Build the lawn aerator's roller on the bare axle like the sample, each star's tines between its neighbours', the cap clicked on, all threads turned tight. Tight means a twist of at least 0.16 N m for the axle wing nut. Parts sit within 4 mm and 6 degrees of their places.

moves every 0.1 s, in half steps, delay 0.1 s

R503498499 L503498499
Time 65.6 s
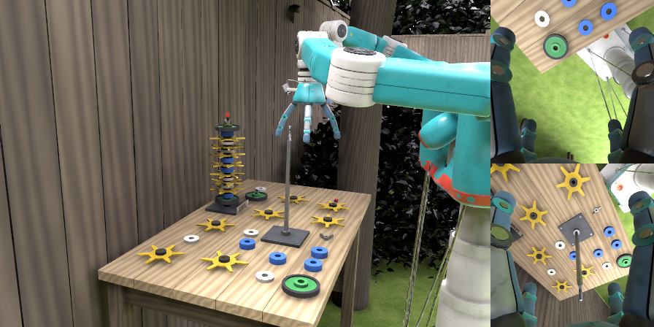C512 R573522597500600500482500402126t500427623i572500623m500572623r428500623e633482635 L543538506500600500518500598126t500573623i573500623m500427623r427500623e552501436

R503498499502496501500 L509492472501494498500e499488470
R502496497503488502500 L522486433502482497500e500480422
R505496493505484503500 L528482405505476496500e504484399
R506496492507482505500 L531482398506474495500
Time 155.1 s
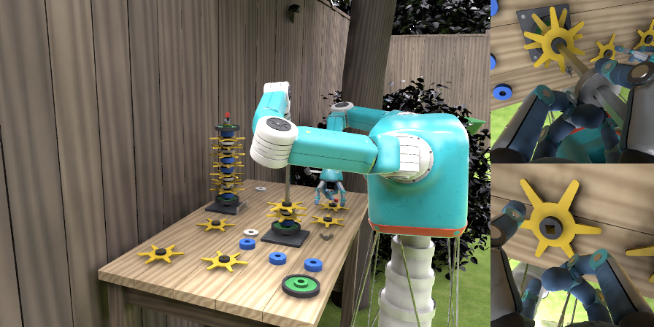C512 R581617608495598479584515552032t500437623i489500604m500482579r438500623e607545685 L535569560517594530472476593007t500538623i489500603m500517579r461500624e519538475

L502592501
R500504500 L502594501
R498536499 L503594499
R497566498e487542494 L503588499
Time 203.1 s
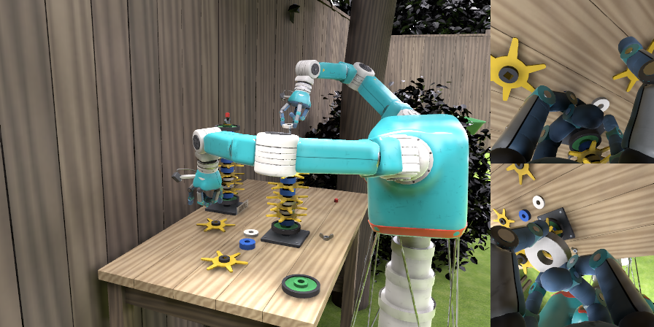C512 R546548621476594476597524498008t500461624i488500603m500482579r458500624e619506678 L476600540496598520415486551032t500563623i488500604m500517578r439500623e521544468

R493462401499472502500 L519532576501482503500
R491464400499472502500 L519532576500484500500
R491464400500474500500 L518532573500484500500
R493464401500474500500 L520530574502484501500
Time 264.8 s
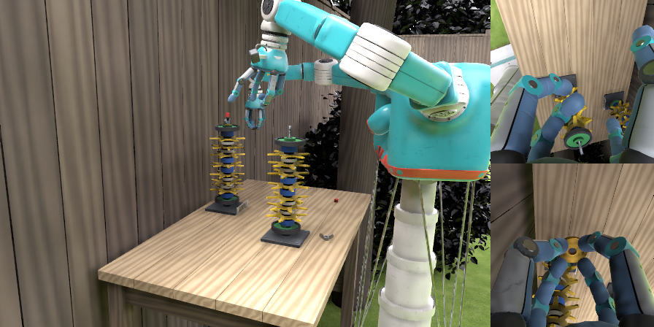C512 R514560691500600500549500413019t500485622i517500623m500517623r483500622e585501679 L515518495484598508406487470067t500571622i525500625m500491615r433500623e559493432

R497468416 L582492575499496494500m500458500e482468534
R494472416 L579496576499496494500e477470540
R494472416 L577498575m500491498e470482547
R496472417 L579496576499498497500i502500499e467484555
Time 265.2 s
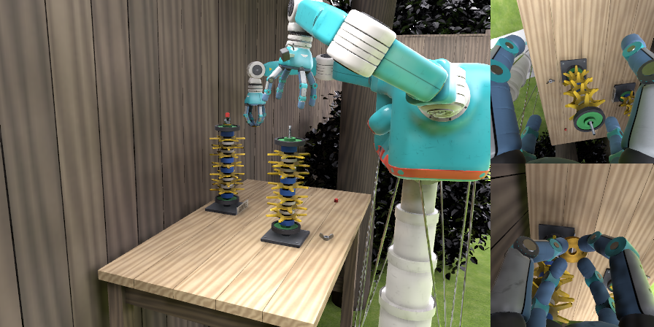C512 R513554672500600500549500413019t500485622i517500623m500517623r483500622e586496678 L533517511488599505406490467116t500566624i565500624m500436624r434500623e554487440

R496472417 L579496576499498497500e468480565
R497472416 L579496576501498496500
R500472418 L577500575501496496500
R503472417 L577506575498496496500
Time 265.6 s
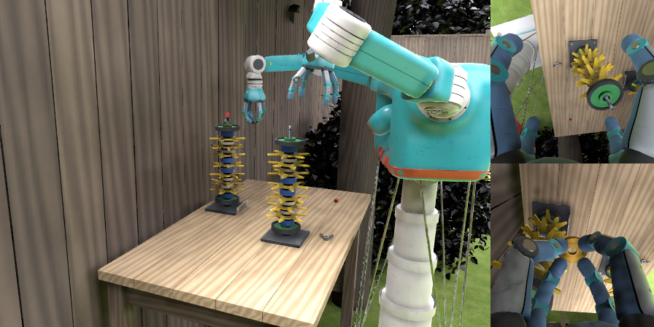C512 R512548654500600499549500413019t500485622i517500623m500517623r483500622e582493674 L550517528490599504407492465118t500566623i566500623m500434623r434500623e547482454

R506474417 L577520572498498496500
R509474416 L572536568501498496500
R512476419501500498500 L560556558501498496500
R514476415 L551574547499498497500
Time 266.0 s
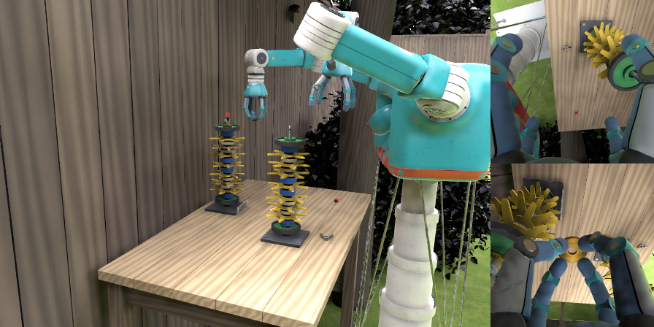C512 R513543635500600499549500413019t500485622i517500623m500517623r483500622e579489668 L566523543493600503407494463118t500566623i566500623m500434623r434500623e543479473

R518478418 L536590532499498497500
R521478420 L523598520501498496500
R525478418 L513604509501498496500
R527480417 L509604504
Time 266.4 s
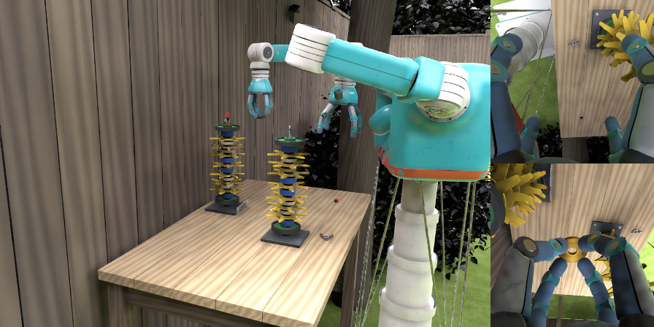C512 R516539617500600500549500413019t500485622i517500623m500517623r483500622e575486661 L573544550495600502408496462118t500566623i566500623m500434623r434500623e539487486

R531482419 L507604505501498498500e489578517
R534482422e495492479 L505604503499498497500e491586513
R536482423e490478462 L505604503
R534482422 L506604502498498499500
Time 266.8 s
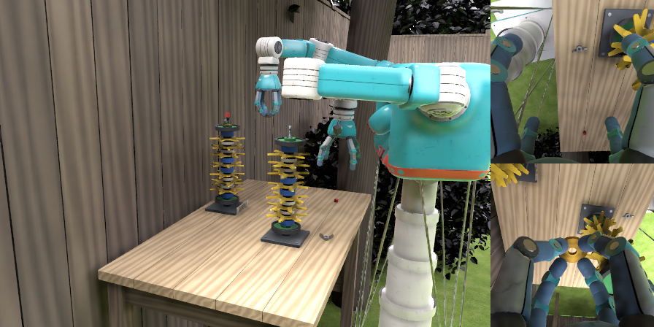C512 R523535599500600499549499413019t500485622i517500623m500517623r483500622e572483654 L574568551497600501408498461118t500566623i566500623m500434623r434500623e536504490

R535482420 L506604502
R537484421500500500500 L505604503501498498500
R537484424 L507604505501498498500
R536482423 L505602503498498499500
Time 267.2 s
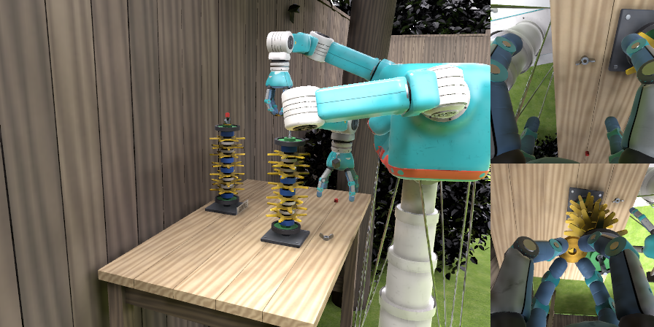C512 R530532581500600500549499413019t500485622i517500623m500517623r483500622e570478644 L575592551499600501409499459118t500566623i566500623m500434623r434500623e537521492

R537482421 L505604503498498499500e517564507
R534484429 L506596502e520558506
R520490456 L504558501501500498500e512536503
R507496486
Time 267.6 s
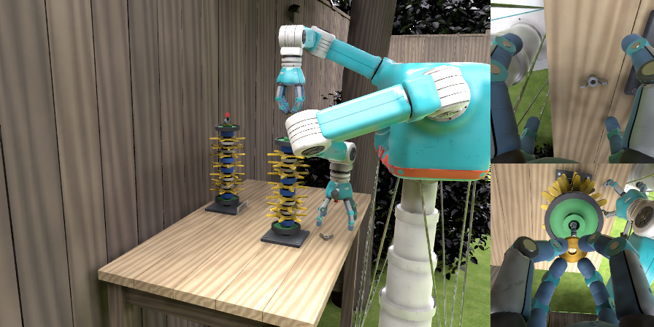C512 R537529565500600500549499413019t500485622i517500623m500517623r483500622e568475632 L576614552500600499409500458118t500566623i566500623m500434623r434500623e541536493

R502498501500500500500 L501498503
hold
R503500499
R501516503
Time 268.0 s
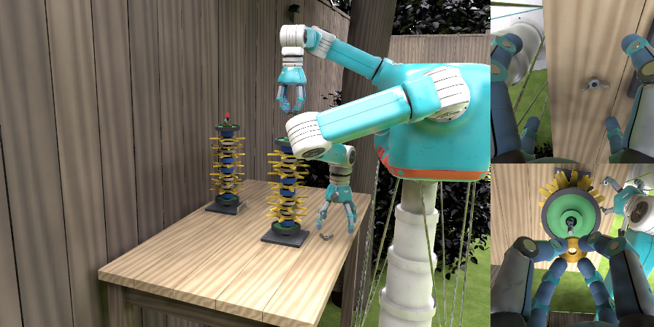C512 R538529565500600500549500413019t500485622i517500623m500517623r483500622e568475631 L576615552500600500409500458118t500566623i566500623m500434623r434500623e541537493

R497532508502500501500
R498532506
R502524501
R503516499
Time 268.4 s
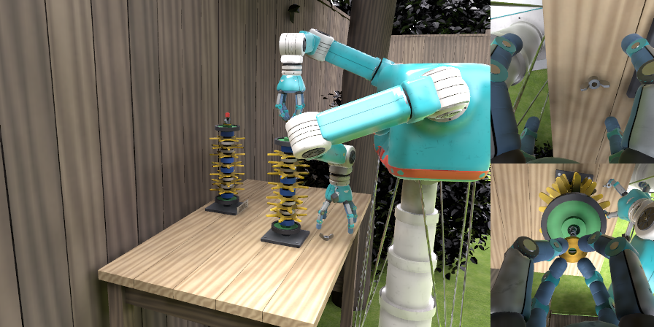C512 R537536566500600500549500413019t500485622i517500623m500517623r483500622e567477631 L576615552500600500409500458118t500566623i566500623m500434623r434500623e541537493

R502510501
R502508501
R503506499
R503504499t500511494i480500489m500481490r517500491
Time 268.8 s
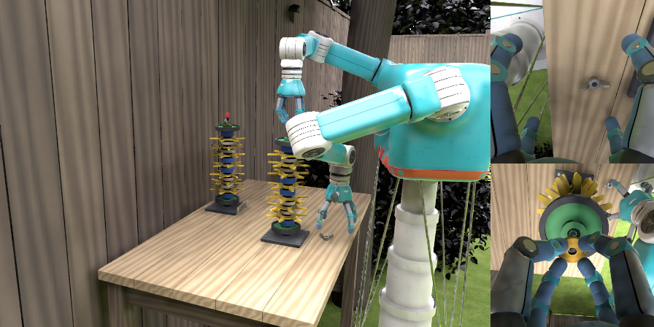C512 R537538566500600500549500413019t500485622i517500623m500517623r483500622e567479632 L576615552500600500409500458118t500566623i566500623m500434623r434500623e541537493

Rt500512493i477500487m500479488r519500489 L501498498
Rt500514492i475500485m500477486r522500487
Rt500515491i474500484m500476485r523500486
hold
R500504500
R498502499
hold
R501502498
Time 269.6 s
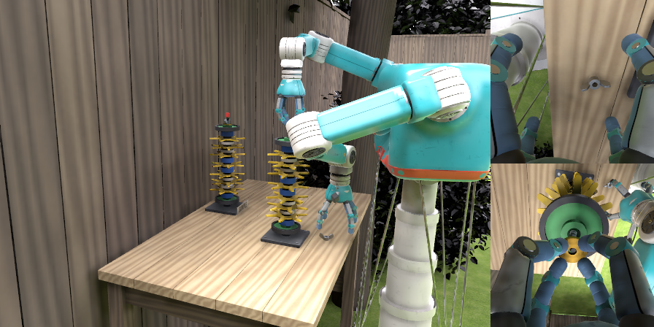C512 R537538566500600500549500413018t500485622i517500623m500517623r483500622e567479632 L576615552500600500409500458118t500566623i566500623m500434623r434500623e541537493

R504502498
hold
R506502499
Rt500512493i477500487m500479488r519500489
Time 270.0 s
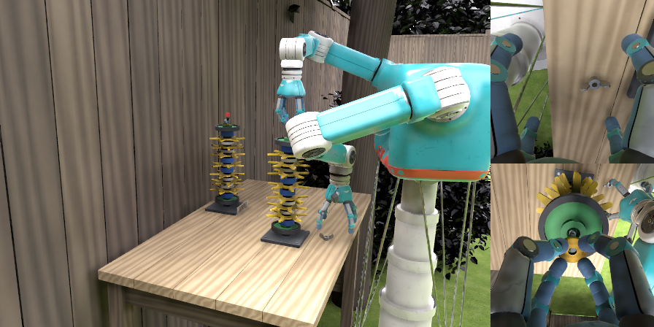C512 R537539566500600500549500413018t500485622i517500623m500517623r483500622e567479632 L576615552500600500409500458118t500566623i566500623m500434623r434500623e541537493

R502496504t500510495i481500490m500483491r516500492
hold
R501498503t500511493i479500488m500480489r518500489
R498500506t500505496m500481488r519500488
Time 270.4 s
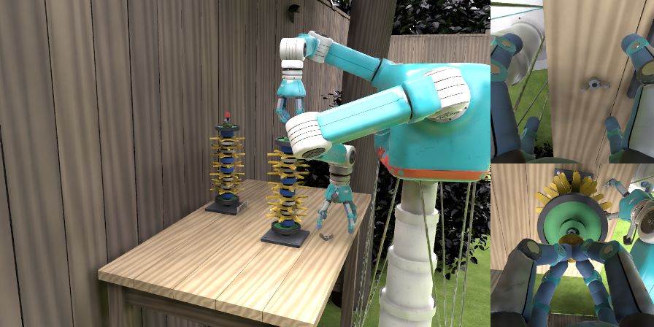C512 R537538565500600500549500413008t500492619i505500618m500514621r485500622e567479632 L576615552500600500409500458118t500566623i566500623m500434623r434500623e541537493

Rt500506496i488500492m500479487r520500487
R501500506i489500493
Rr519500488
hold
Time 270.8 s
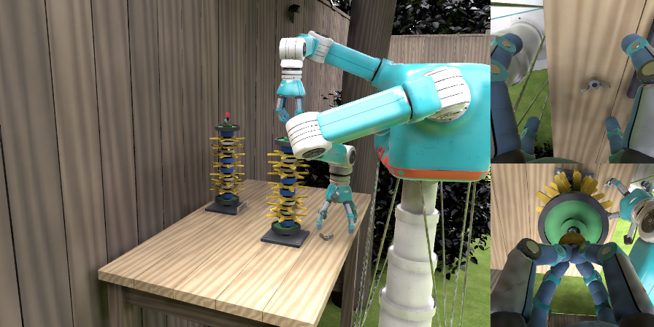C512 R537538565500600500549500413008t500492618i503500617m500514621r487500620e567479632 L576615552500600500409500458118t500566623i566500623m500434623r434500623e541537493

R503504509i490500493m500481488r515500491
Rt500503500i495500498m500491496r504500499
Rt500496503i505500503m500502502r495500503
Rt500493505i508500506m500506505r493500506
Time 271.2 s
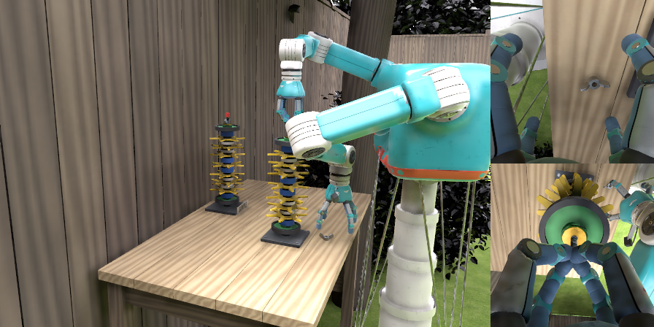C512 R537539566500600500549500413003t500492619i504500618m500508619r493500618e567479632 L576615552500600500409500458118t500566623i566500623m500434623r434500623e541537493

Rt500497504i505500505m500502504r496500505
Rt500500502
R501498498t500504500i498500501m500496500r503500501
Rt500506500i495500500m500494500r505500500
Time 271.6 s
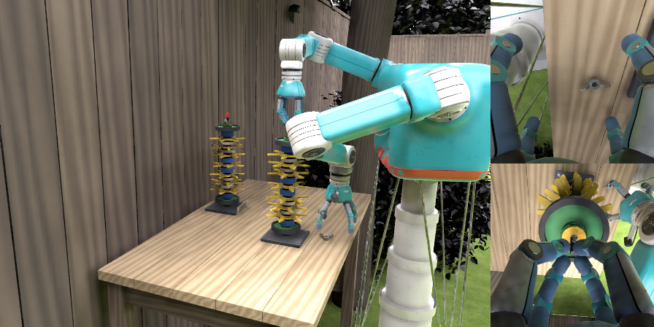C512 R537539566500600500549500413010t500488623i511500623m500512624r488500623e567479632 L576615552500600500409500458118t500566623i566500623m500434623r434500623e541537493

Ri495500500m500494500r506500500
Rt500505500i495500500m500495500r506500500
Rt500501499i500500499m500500499r500500499
Rt500489499i511500499m500512498r490500499
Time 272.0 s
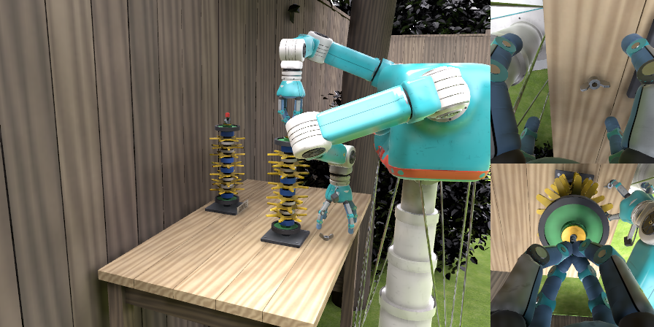C512 R537539566500600500549500413002t500492624i508500624m500508625r492500625e566479632 L576615552500600500409500458118t500566623i566500623m500434623r434500623e541537493

Rt500482499i517500499m500518498r483500499
Rt500484500
Rm500510500
Rr495500500
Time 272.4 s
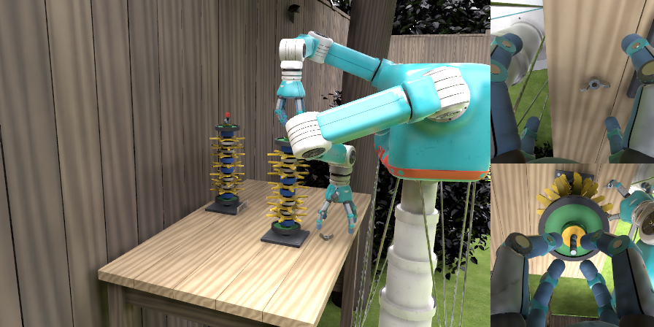C512 R537539566500600500549500413033t500476623i522500623m500523622r478500623e566479632 L576615552500600500409500458118t500566623i566500623m500434623r434500623e541537493

hold
hold
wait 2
L500534500
L500570500
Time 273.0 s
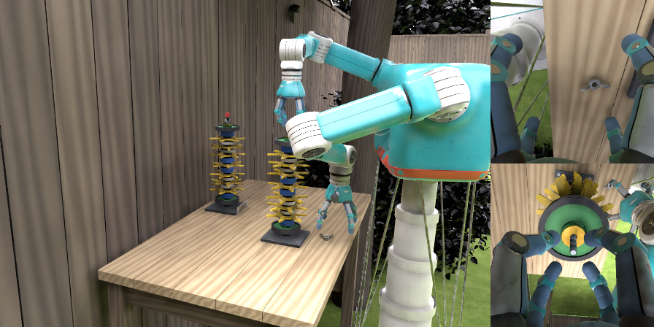C512 R537539566500600500549500413037t500475623i525500623m500525623r475500623e566479632 L576616552500600500409500458118t500566623i566500623m500434623r434500623e541537493

L503574499
L501558498
L501532498
hold
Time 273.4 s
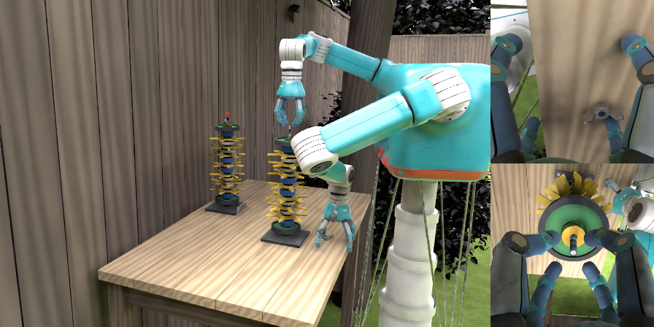C512 R537539566500600500549500413037t500475623i525500623m500525623r475500623e566479632 L575631552501600500409500458118t500566623i566500623m500434623r434500623e545546493

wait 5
L501498498
hold
L500498500
L500498500
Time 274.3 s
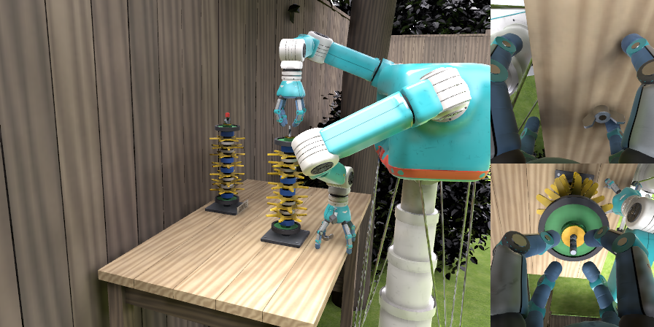C512 R537539566500600500549500413037t500475623i525500623m500525623r475500623e566479632 L575631552500600500409500458118t500566623i566500623m500434623r434500623e546547493

L501498498
L505498493
L507498486e496494495
L511498481
L512498479
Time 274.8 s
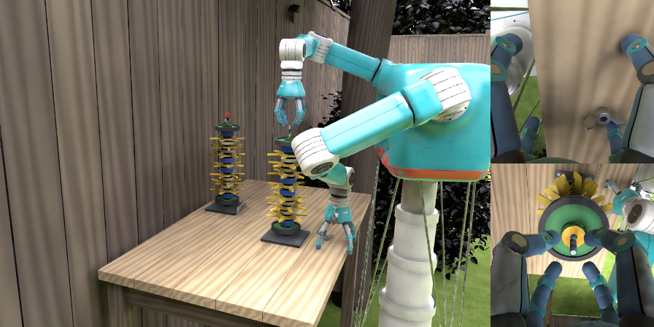C512 R537539566500600500549500413037t500475623i525500623m500525623r475500623e566479632 L576631550500600500409500458118t500566623i566500623m500434623r433500623e545547493

L512498479
L512498479
L510498478
L511496481
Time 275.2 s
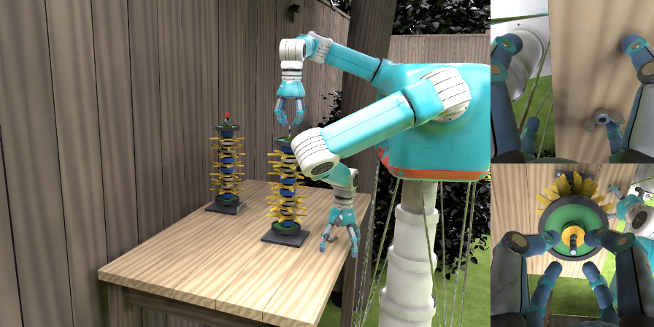C512 R537539566500600500549500413037t500475623i525500623m500525623r475500623e566479632 L578631546500600500409500458118t500566623i566500623m500434623r433500623e545547489

L506494492
L501488503
L497466508
L498452506
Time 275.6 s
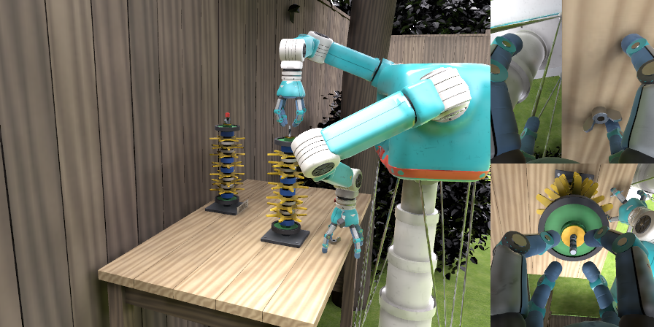C512 R537539566500600500549500413037t500475623i525500623m500525623r475500623e566479632 L579630544500600500409500458118t500566623i566500623m500434623r433500623e545547488

L499466502
L499486502
hold
hold
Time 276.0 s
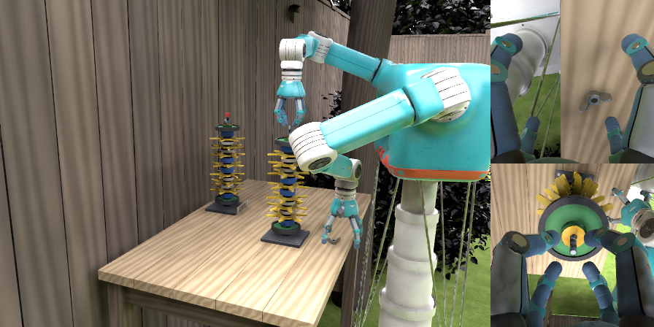C512 R537539566500600500549500413037t500475623i525500623m500525623r475500623e566479632 L579624544500600500409500458118t500566623i566500623m500434623r433500623e543543488

R502482501 L503454499t500495500i496500500m500504500r503500500e488470504
R504468505 L503408499500504500500t500487500i488500500m500512500r511500500e476440503
R507464512 L500392500500510500500i488500500r511500500e476428503
R510472521501500503500 L500392500500518500500i488500500m500511500r511500500
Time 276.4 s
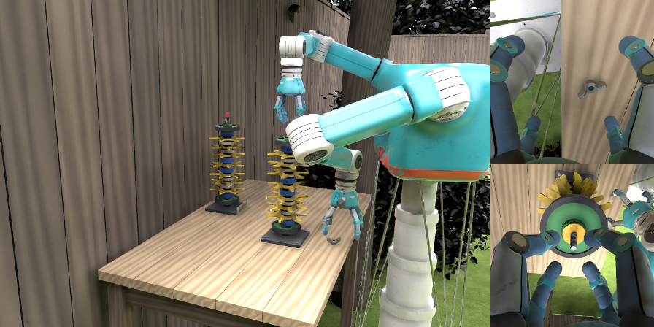C512 R537536566500600501549500413037t500475623i525500623m500525623r475500623e567478632 L579614545500600500409500459110t500561624i562500623m500438623r437500624e541536488

R512482528 L500392500500522500500t500496500i488500500m500511500r511500500
R512488532501502503500 L502392501500526500500t500497500i488500500m500512500r511500500
R512490535501502503500 L502394501500528500500t500496500i488500500m500512500r511500500e491418503
R512492535 L502394501500528500500t500494500i488500500m500512500r511500500e494414501
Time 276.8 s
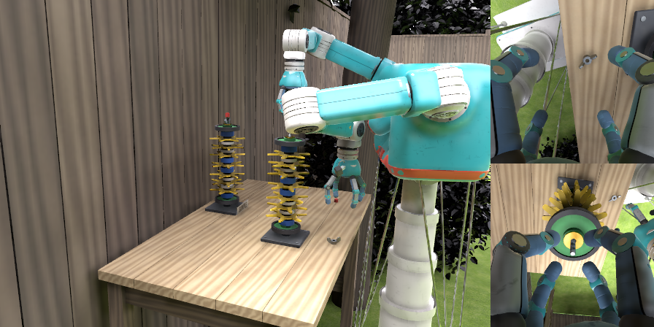C512 R539532572498600501548502412037t500475623i525500623m500525623r475500623e570475638 L578590545500600500403500475087t500552624i548500623m500452623r450500624e537520488

R514492533501500503500 L502394501500528500500t500492500i488500500m500512500r511500500
R514492533502500504500 L500392500498526499500t500491500i488500500m500512500r512500500
R514492533502502504500 L500392500497526501500t500491500i489500500m500512500r513500500
R512492535 L502394501500528500500t500488500i495500500m500506500r508500500
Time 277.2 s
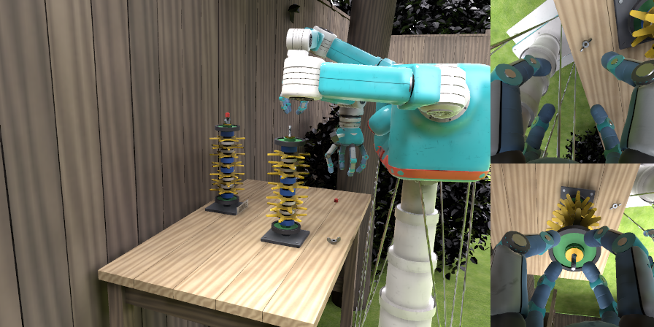C512 R541530580496600501548503412037t500475623i525500623m500525623r475500623e573474646 L578567545500600500400500495066t500544624i534500623m500465623r463500624e536502487

R512492535501500503500 L502394501500528500500t500488500i495500500m500505500r506500500
R512492532501500503500 L500396500500530500500t500493499i498500499r503500499
R512492532501502503500 L501400503500532500500t500495498i490500497m500510497r511500497
R514492533 L499410504500534500500t500496500i499500500m500501500r502500500
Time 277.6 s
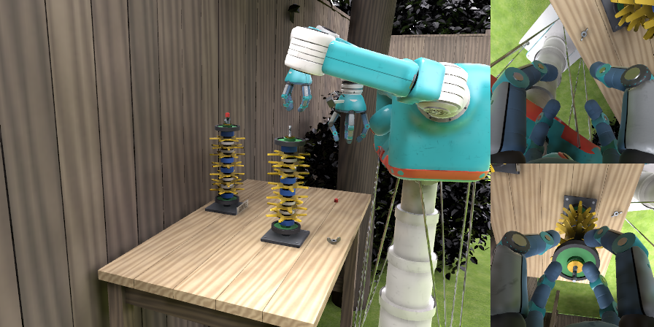C512 R544529587494600502547505412037t500475623i525500623m500525623r475500623e576473653 L578544545500600500402500518045t500531623i528500623m500472623r471500624e539487484

R512492535502500501500 L498426506498536499500t500494499i493500498m500507498r507500498
R512492535502500504500 L500440507498536499500t500488496i486500494m500514494r514500494
R512492532 L499456509500536500500t500499500i499500500m500501500r501500500
R514492533501502503500 L499470509500536500500i507500502m500493502r494500502
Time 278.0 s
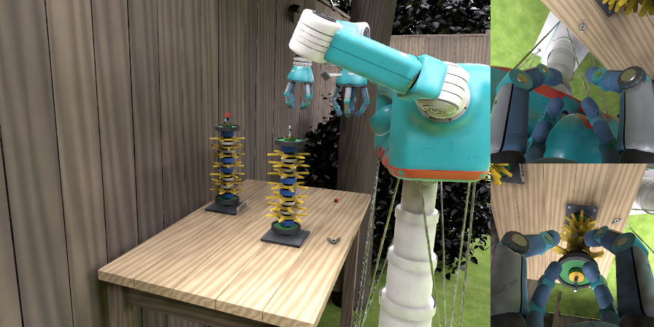C512 R546528595492600503546506412037t500475623i525500623m500525623r475500623e581472660 L578527546501600500410501543031t500524622i520500621m500480621r480500621e541480484

R514494533 L498484511500536500500t500505503i511500504m500489504
R512492535501500503500 L498492511500536500500
R512492535502500504500 L498496511499536502500
R512492532 L499498512502536501500
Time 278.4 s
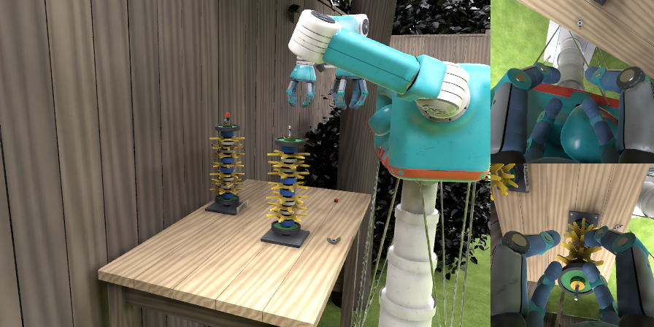C512 R549527603490599503546507411037t500475623i525500623m500525623r475500623e586472666 L577523548501600500425501566038t500526623i525500623m500475623r475500623e541481487

R512492532501502503500 L499498512500536500500
R512492532501502503500 L498498511500536500500
R512492535 L499500512500536500500
R514492533501500503500 L498506511500536500500e500502507
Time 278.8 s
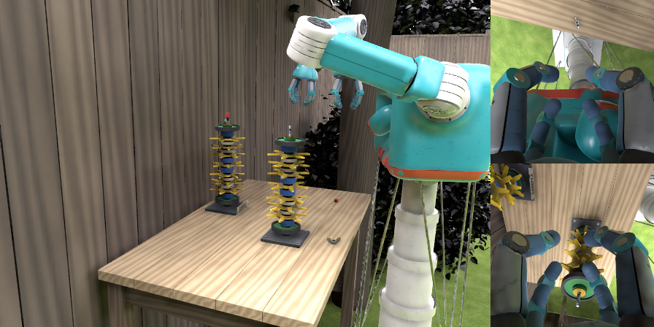C512 R551526610487599504544509411037t500475623i525500623m500525623r475500623e592472672 L577523551500600500447500585039t500526623i526500623m500474623r474500623e540484490

R514492533502502504500 L499516509500536500500e502494501
R514492533 L499526509502534501500
R512492532502500501500 L500540507502534501500
R511494534501500503500 L500556507500536500500
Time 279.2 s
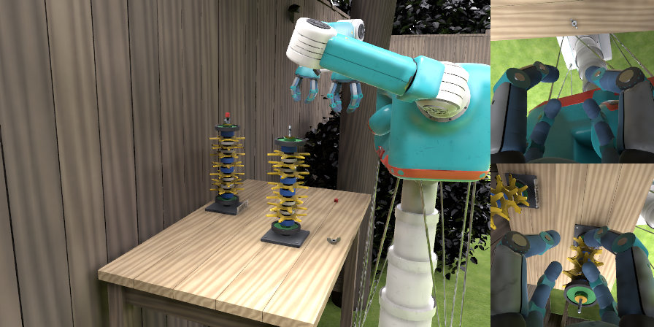C512 R553524618485599505543511411037t500475623i525500623m500525623r475500623e598472678 L576527553500600500472500596039t500526623i526500623m500474623r474500623e540485492

R512494535 L501576506500536500500
R514492533501502503500 L502590504500534500500
R514490533 L502596501500532500500
R512490532502500504500 L502600501500528500500
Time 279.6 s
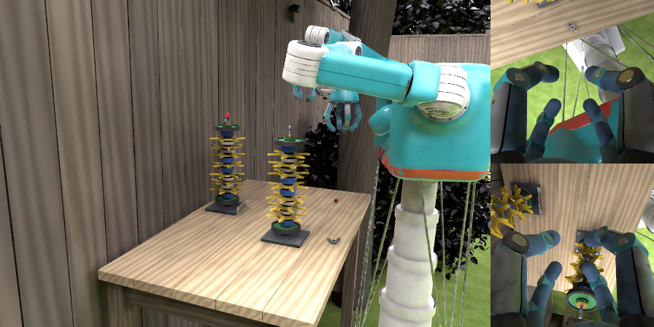C512 R556523626484598505543512410037t500475623i525500623m500525623r475500623e605474683 L576543555500600500498500600039t500526623i526500623m500474623r474500623e537497494

R512492532 L502602501500526500500
R514494533501500503500 L502602501502526501500
R514492533501502503500 L501602498502526501500
R512492532 L503602499500526500500
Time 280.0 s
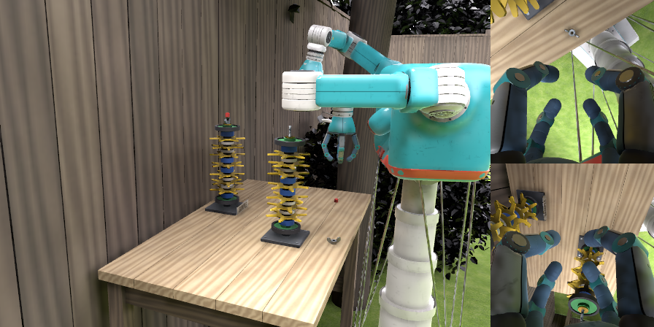C512 R558522633481598506542514410037t500475623i525500623m500525623r475500623e613475687 L575566555500600500520500598039t500526623i526500623m500474623r474500623e536512494

R511492534502502501500e535500512 L502602501500524500500
R512492535502500504500 L502602501502524501500
R514492533502500504500 L503600499502526501500
R512492532 L501600498500526500500
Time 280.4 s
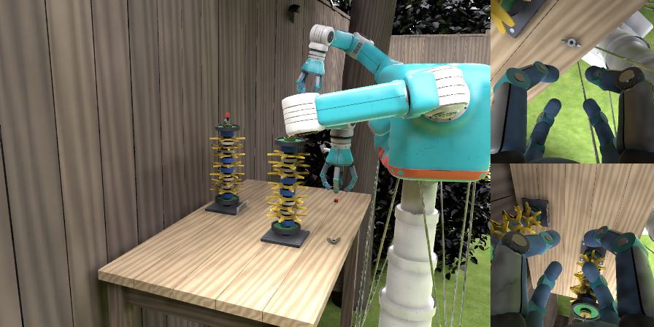C512 R560521641479598507541516410037t500475623i525500623m500525623r475500623e621475690 L576590555500600500538500592039t500526623i526500623m500474623r474500623e538526494

R512492532501502503500 L500602500500526500500
R510494531 L500594500500524500500
R508494520 L503556499500514500500
L503516499502504501500
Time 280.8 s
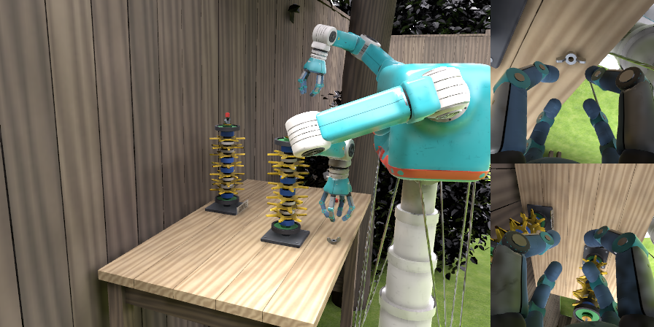C512 R563520648478597508540517410037t500475623i525500623m500525623r475500623e628477692 L575613555500600499556500583039t500526623i526500623m500474623r474500623e542538495

hold
L500496500
hold
hold
L496532502500498500500
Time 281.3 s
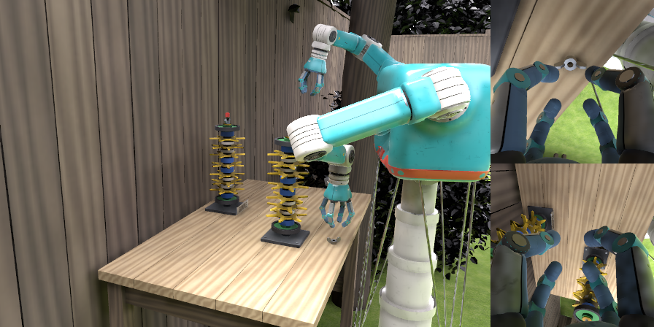C512 R563520649478597508540517410037t500475623i525500623m500525623r475500623e629477693 L576615555500600500557500582039t500526623i526500623m500474623r474500623e542539495

L493568503
L497572501
L500556500
L503532499
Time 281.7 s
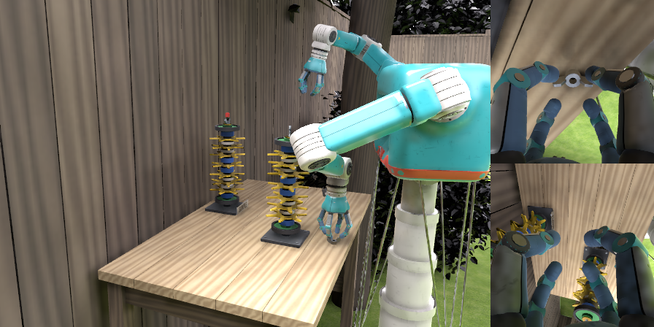C512 R563520649478597508540517410037t500475623i525500623m500525623r475500623e629477693 L574626555500600500557500582039t500526623i526500623m500474623r474500623e545546495

hold
L500498500
hold
Lt500495500i496500500m500504500r504500500
Lt500494500i495500500m500505500r505500500
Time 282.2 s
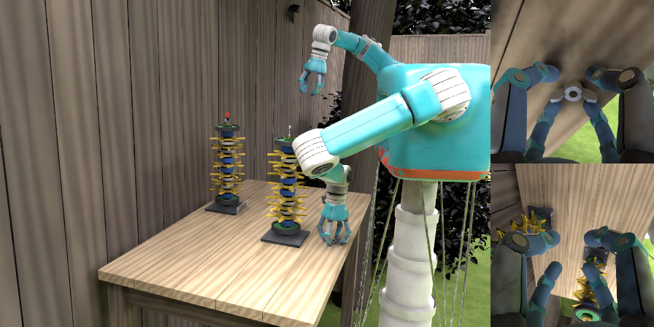C512 R563520649478597508540517410037t500475623i525500623m500525623r475500623e629477693 L574631555500600500557500582039t500526623i526500623m500474623r474500623e546548496

Lm500505500
Lt500494500i495500500m500506500r505500500
Lt500494500i495500500m500505500r505500500
Lt500494500i495500500m500506500r505500500
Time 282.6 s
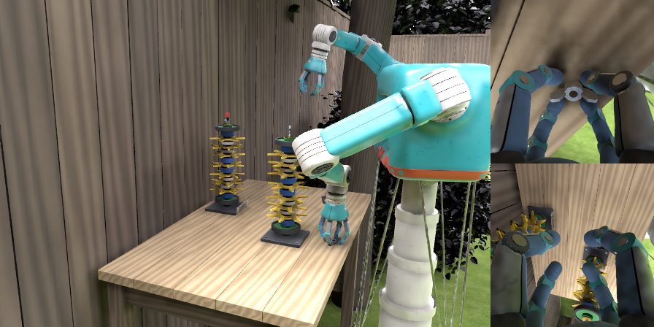C512 R563520649478597508540517410037t500475623i525500623m500525623r475500623e629477693 L574631555500600500557500582026t500519623i521500623m500479623r479500623e546548496

Lt500494500i495500500m500506500r505500500
Lt500494500i495500500m500506500r505500500
Lt500494500i495500500m500506500r505500500
Lt500500499i495500500m500501499r501500500
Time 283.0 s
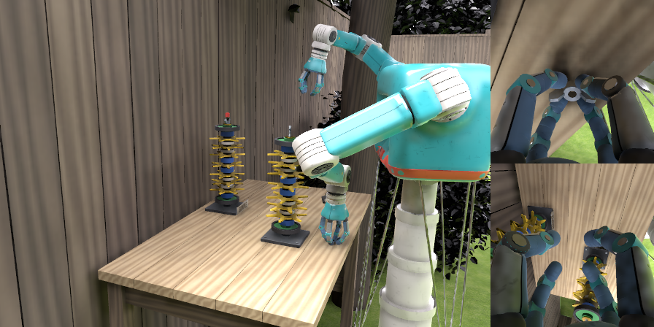C512 R563519649478597508540517410037t500475623i525500623m500525623r475500623e629477693 L574631555500600500557500582016t500513624i516500623m500484624r484500624e546548495

Li495500500
Lt500496498i499500499m500505498r503500498
Lt500488496i490500495m500514494r514500494
Lt500482491i481500488m500523487r523500487
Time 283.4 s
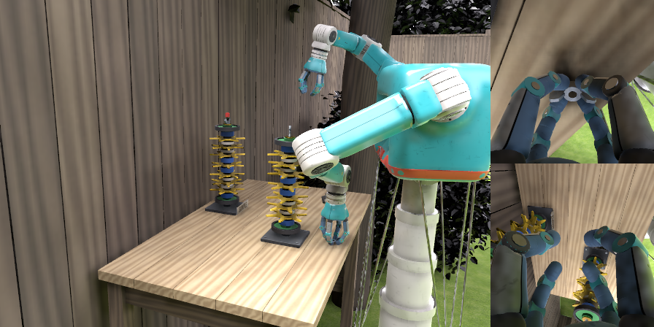C512 R563520649478597508540517410037t500475623i525500623m500525623r475500623e629477693 L574631555500600500557500582015t500513624i513500624m500484624r484500624e546548496

Lt500480488i475500483m500529482r528500482
Li477500484m500529481
Li479500486r528500482
Li480500487m499528482
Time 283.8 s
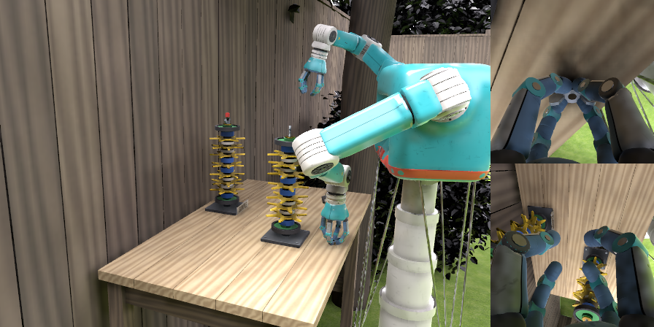C512 R563520649478597508540517410037t500475623i525500623m500525623r475500623e629477693 L574631555500600500557500582011t500509623i510500621m500485624r485500623e546548496

Lm499528482r527500483
R502504504500498500500t500504500i496500500m500497501r504500500 L501490498
R506528526498488499500t500504498i495500498m500497499r505500498 L500454500500498500500
R513554552498478496500t500510497i486500495m500488496r514500495 L500414500t500483490i480499487m499529482r528499482
R514566565499472494500t500502499i497500499m500497499r503500499 L501394503500494500500i480499487m499529482r528499482
